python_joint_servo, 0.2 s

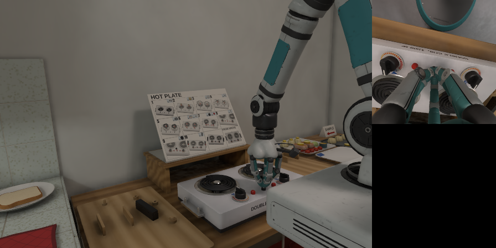R joints 6 11 138 0 31 -55, 403 -33 101, 0 0 -100, 66 75 0, 2, tips 0 -8 147, 7 -2 148, 5 7 149, -5 9 149, -10 -2 148. Torso joints 694. Base. Camera -159 554 446, 87 -47 -18, -48 -87 -5
arm.servo_j([0.099, 0.189, 2.417, 0.002, 0.536, -0.954])
arm.gripper.move(0.002)
arm.move_thumb(0.000, -0.008, 0.147)
arm.move_index(0.007, -0.002, 0.148)
arm.move_middle(0.005, 0.007, 0.149)
arm.move_ring(-0.005, 0.009, 0.149)
arm.move_little(-0.010, -0.002, 0.148)
torso.move(0.694)
base.move(0.000, 0.000, 0.000)

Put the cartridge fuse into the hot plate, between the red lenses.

arm.servo_j([0.100, 0.202, 2.418, 0.002, 0.522, -0.955])
arm.gripper.move(0.000)
arm.move_thumb(-0.001, -0.002, 0.144)
arm.move_index(0.001, 0.001, 0.145)
arm.move_middle(-0.002, -0.003, 0.142)
arm.move_ring(0.002, 0.001, 0.143)
arm.move_little(-0.004, 0.000, 0.144)
